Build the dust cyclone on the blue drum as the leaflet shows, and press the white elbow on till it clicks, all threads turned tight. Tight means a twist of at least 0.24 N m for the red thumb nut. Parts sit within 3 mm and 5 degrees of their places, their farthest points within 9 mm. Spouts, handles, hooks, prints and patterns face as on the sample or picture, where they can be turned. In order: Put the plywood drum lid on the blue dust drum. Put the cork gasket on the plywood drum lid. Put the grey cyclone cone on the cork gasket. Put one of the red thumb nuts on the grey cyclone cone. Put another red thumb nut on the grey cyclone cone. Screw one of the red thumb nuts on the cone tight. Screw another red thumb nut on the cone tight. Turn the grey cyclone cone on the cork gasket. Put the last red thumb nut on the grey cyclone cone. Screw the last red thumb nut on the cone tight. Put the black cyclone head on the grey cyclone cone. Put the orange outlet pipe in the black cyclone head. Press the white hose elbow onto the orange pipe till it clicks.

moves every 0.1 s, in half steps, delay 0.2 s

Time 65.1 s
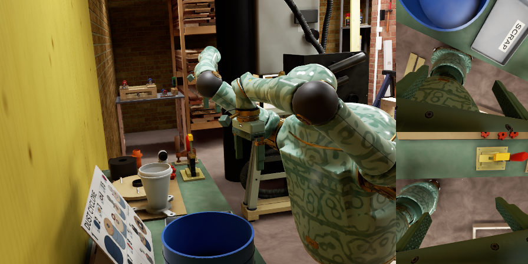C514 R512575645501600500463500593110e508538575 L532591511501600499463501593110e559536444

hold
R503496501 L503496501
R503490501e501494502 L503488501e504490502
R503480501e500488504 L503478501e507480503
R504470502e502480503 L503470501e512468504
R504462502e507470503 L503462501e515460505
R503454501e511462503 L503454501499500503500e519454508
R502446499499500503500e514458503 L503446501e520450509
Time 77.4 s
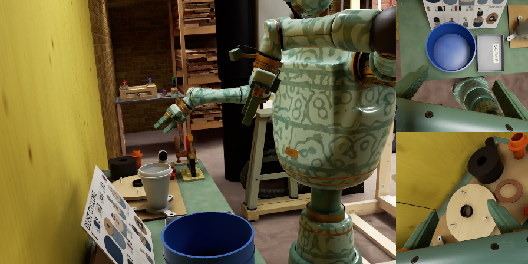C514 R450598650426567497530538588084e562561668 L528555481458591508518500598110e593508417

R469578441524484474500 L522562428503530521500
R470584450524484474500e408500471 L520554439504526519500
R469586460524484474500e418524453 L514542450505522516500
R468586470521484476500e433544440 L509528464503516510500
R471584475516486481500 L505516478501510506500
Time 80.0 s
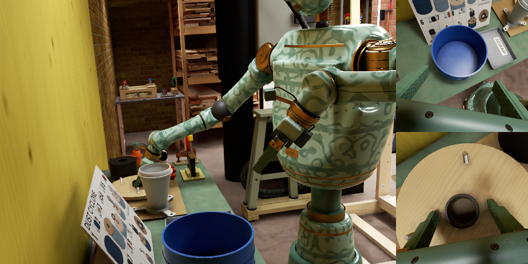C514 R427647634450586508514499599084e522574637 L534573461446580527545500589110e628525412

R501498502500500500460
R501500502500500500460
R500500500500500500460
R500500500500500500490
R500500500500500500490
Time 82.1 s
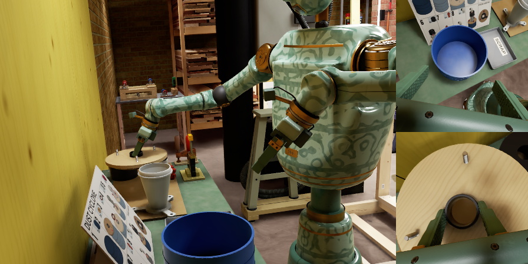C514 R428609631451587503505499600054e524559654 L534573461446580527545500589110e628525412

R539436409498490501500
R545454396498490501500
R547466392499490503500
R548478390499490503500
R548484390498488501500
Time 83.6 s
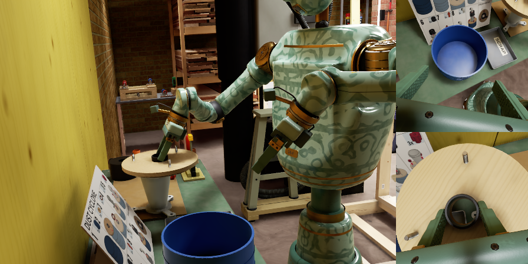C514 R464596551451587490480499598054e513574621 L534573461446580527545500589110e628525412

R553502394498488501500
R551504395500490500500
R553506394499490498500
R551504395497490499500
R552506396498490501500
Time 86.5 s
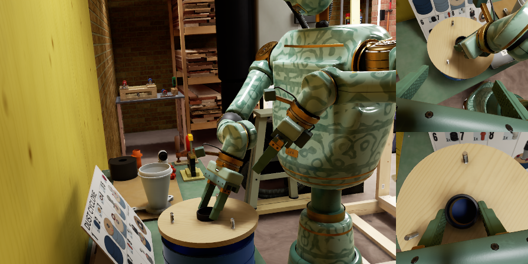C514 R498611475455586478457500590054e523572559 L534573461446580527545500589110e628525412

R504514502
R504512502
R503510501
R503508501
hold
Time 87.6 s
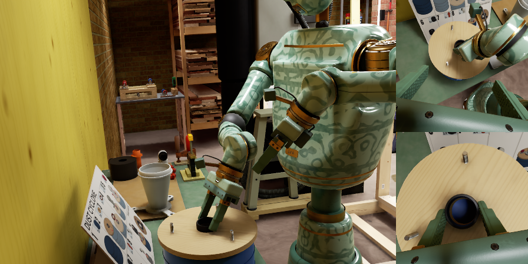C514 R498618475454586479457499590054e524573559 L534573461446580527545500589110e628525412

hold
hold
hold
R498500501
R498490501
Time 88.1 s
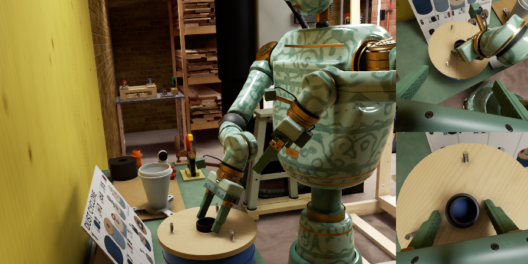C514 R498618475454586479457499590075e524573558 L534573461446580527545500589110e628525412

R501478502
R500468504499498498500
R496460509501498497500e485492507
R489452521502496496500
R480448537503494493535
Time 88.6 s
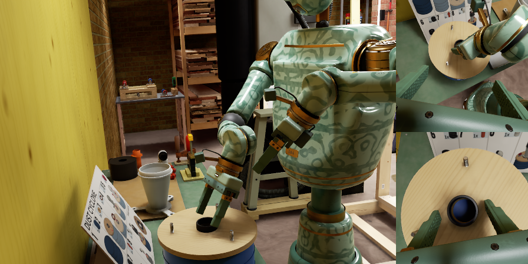C514 R498611475455587478456500590075e523572559 L534573461446580527545500589110e628525412

R469450558505492492500
R460454573505492492500
R459462579505492492500
R461468575507492491500e466498556
R466474564505494492500
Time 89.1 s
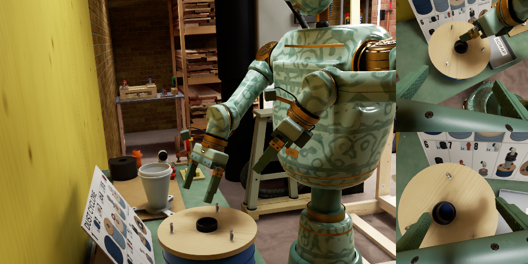C514 R490599490462590478450500587110e515573570 L534573461446580527545500589110e628525412

R473478551503496493500
R481486535502496496500
R489492521503498498500
R495496510
hold
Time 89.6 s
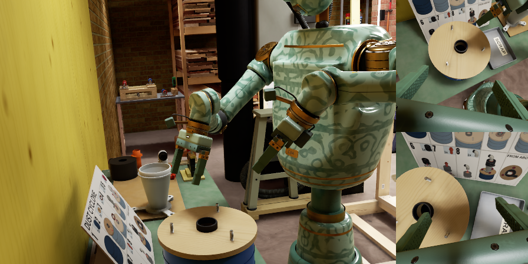C514 R483594502467592479446500584110e510572579 L534573461446580527545500589110e628525412

hold
hold
B500498499
B500492497
B500484493
B499475490
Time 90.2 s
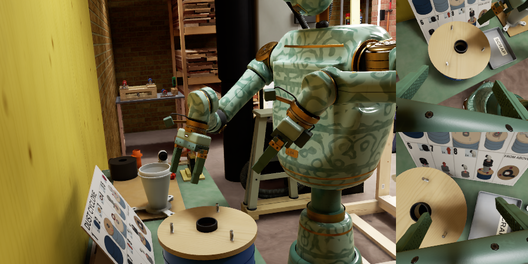C514 R483594504467592480447499585110e510572581 L534573462446580527545500589110e627525413

B499467486
B499460483
B499454480
B498448478
B498443477
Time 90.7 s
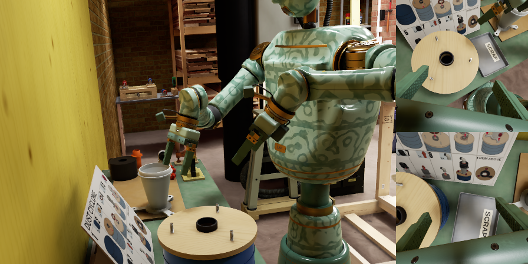C514 R473594527466592482452499588110e504572602 L522573482448580530550500587110e612525429

B498440475
B497439474
B497438474
B498439475
B498441476
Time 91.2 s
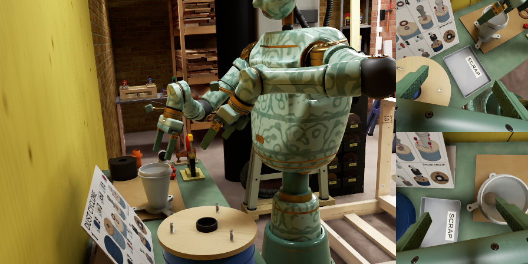C514 R460594568465592485460499592110e498572640 L504573519451580535558500582110e590525458

B498445477
B498449478
B498455480
B499461484
B499469487
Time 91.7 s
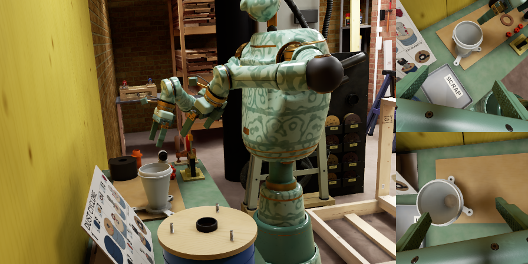C514 R452594606464592488468500595110e496572675 L492573554454580538564500577110e572525485

B500477490
B500485494
hold
hold
hold
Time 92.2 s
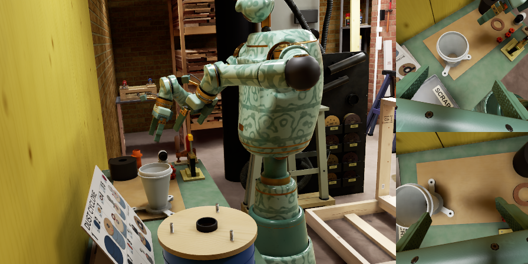C514 R449594621463592489470500596110e495572688 L488573568455580540567501575110e566525496

hold
hold
hold
hold
hold
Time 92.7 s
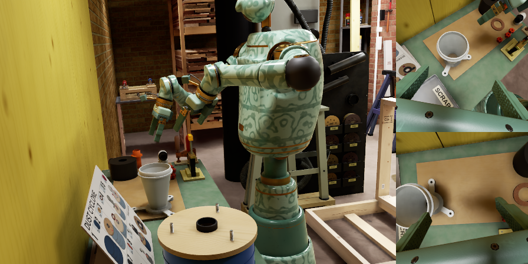C514 R449594620463592489470499596110e495572687 L488573567455580540567500575110e566525496

hold
hold
R499506510
R496514521501498497500
R492530542501496495500
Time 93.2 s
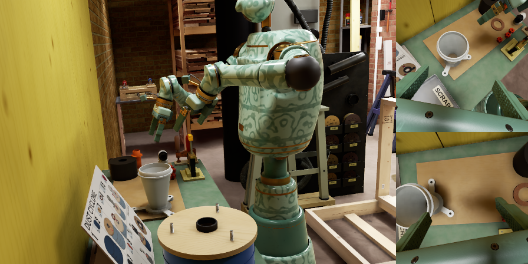C514 R449595621463592489470499596110e496572688 L488573567455580540567500575110e566525496

R489544560501494495500
R487556575502492492500
R485562584504492491500
R483566587504492491500
R483566587504492491500
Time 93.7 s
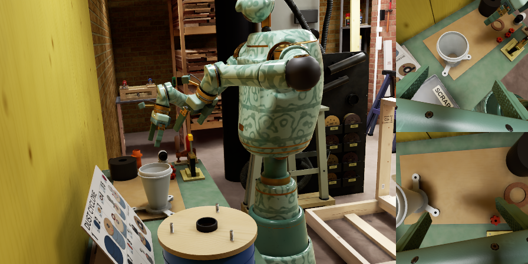C514 R446607637470595489465500594110e499576702 L488573567455580540567500575110e566525496

R483566587504492491500
R483568587504492491500
R483568587504492491500
R483568585504492491500
R483568580505492492500
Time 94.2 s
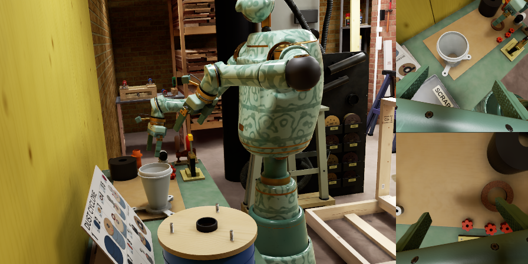C514 R441625660480597491458500591110e504577715 L488573567455580540567500575110e566525496

R485566576505492492500
R489560563503492493500
R490550546502494496500
R493536527503496498500
R497522514502498499500
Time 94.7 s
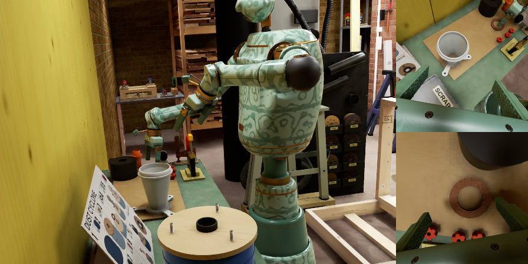C514 R438642677487599492451500587110e506577719 L488573567455580540567500575110e566525496

R499510505
hold
hold
hold
R497508499
R495518499
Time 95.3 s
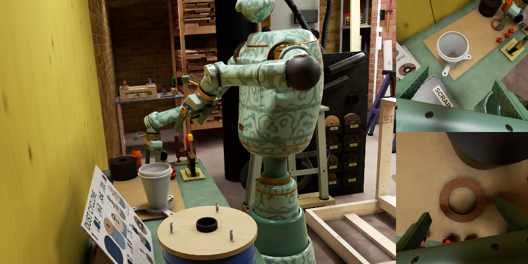C514 R437645679488599493451500587110e506577718 L488573567455580540567500575110e566525496

R493528497
R493532497
R496530498
R498524497
R499518498
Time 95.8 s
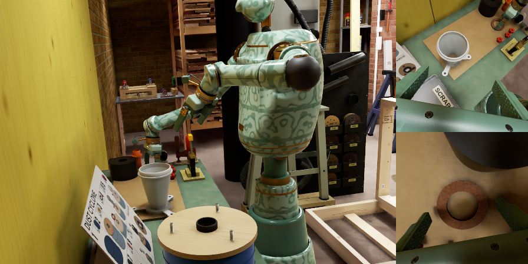C514 R436651679488599493451500587110e505578713 L488573567455580540567500575110e566525496

R499510498
hold
R500500500
R500500500500500500481
hold
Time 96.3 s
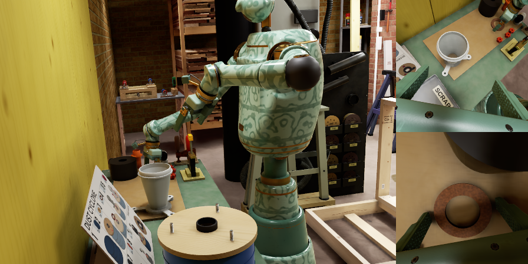C514 R435654678488599493451500587110e504578711 L488573567455580540567500575110e566525496

hold
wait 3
R500488500
R501476497
R504458488500502500500
R510442470500504500500
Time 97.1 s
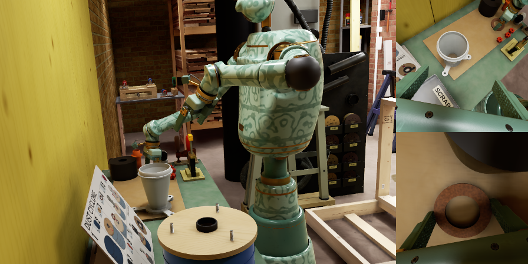C514 R435653678488599493451500587092e504578712 L488573567455580540567500575110e566525496

R514430450500506500500
R520426432500506500500
R524428420499508498500
R525430417501508497500
R525432413501508497500
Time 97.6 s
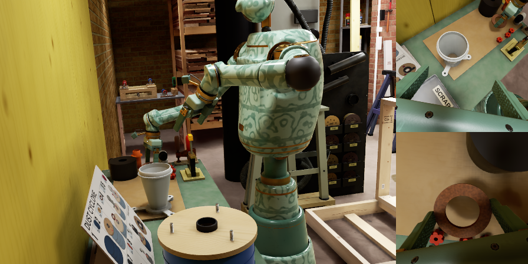C514 R439637666487599494455500589092e504577712 L488573567455580540567500575110e566525496

R526434412499506498500
R526434412499506498500
R525436413500506500500
R526438415500508500500
R526442419499508498500
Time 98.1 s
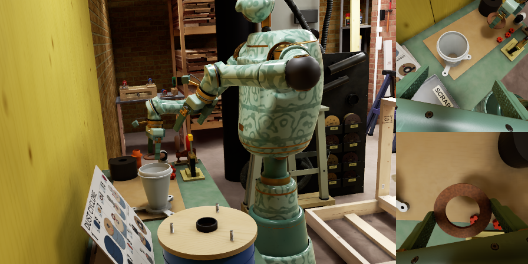C514 R445619644487599494461500592092e498575700 L488573567455580540567500575110e566525496

R522448431499506498500
R516460446
R512472465500502500500
R507482480
R504492491
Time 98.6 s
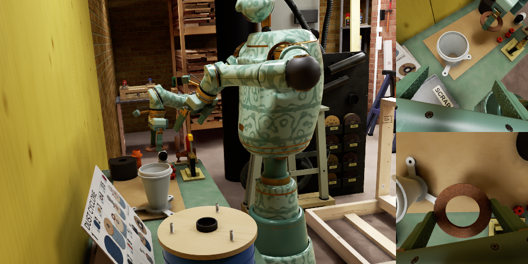C514 R450606626487599495466500594092e494570688 L488573567455580540567500575110e566525496

hold
hold
hold
B500501500
R500498500 B500505502
B500512504
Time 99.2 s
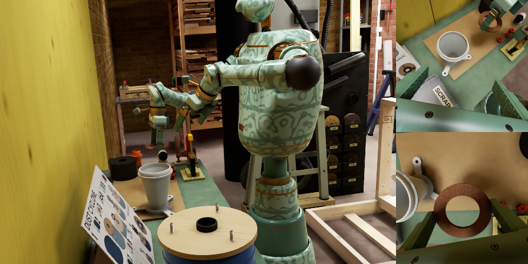C514 R451605624487599495466500594092e494570687 L488573567455580540567500575110e566525496

B501518506
B501524508
R501500497 B501529510
B501535512
B501539514
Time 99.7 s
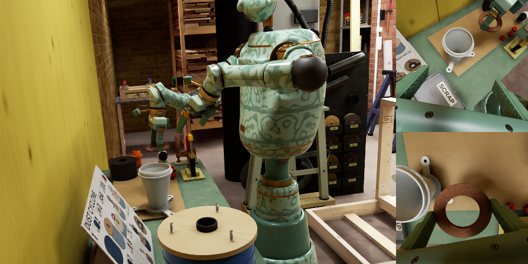C514 R452605613487599494464501593092e494570674 L490573557454580539565500576110e571525485

B501543515
B501547516
B501550517
B501553518
B501554519
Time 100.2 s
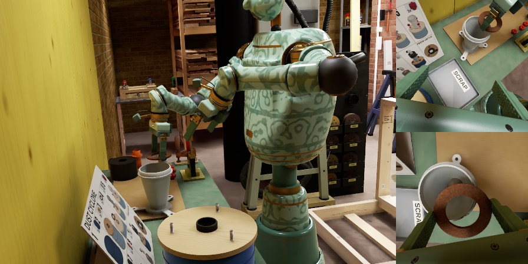C514 R457605584488599494459501591092e496570647 L498573530452580536561500579110e583525462

B501555519
B501555519
B501555519
B501554519
B501552518
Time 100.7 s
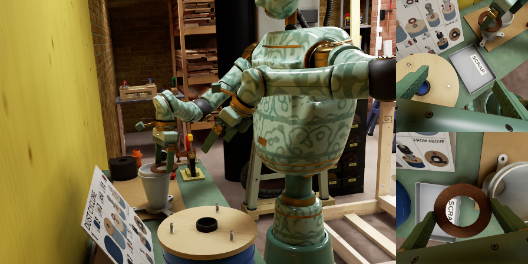C514 R466605548488599493453500588092e500570613 L511573497450580533555500583110e600525435

B501550517
B501546516
B501542514
B500538513
B500533511
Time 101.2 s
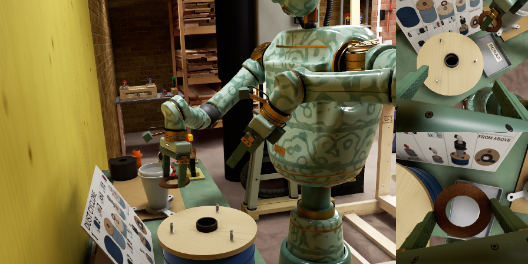C514 R476605515488599492447500585092e506570583 L524573467448580530550500587110e616525412

B501527510
B501522508
B501516506
B500510503
hold
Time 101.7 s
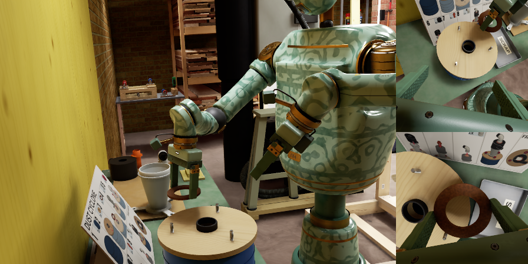C514 R483605497489599492444500583092e510570567 L533573450447580528547500588110e626525400

hold
hold
hold
hold
hold
